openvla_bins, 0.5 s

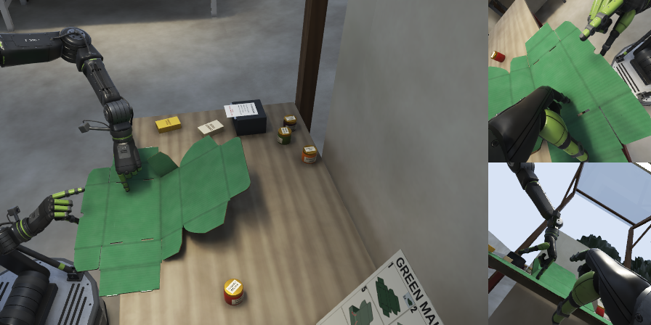R -490 130 1284, 87 -2 49, 30 -78 -55, 73, tips 13 -15 121, 21 106 124, 5 40 64, -9 37 59, -21 38 54. L -378 40 1388, -7 49 87, -23 -86 47, 69, tips 15 16 122, 18 -95 127, 6 -40 64, -9 -38 58, -21 -37 55. Base. Camera 989, 1 -75 -67

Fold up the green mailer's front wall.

158 121 128 128 128 129 194 128 128 128 128 128 128 128 128 128 128 128 128 128 128 128 128 128 129 128 128 128 189 128 128 128 128 129 129 128 128 128 128 128 128 128 128 128 128 128 128
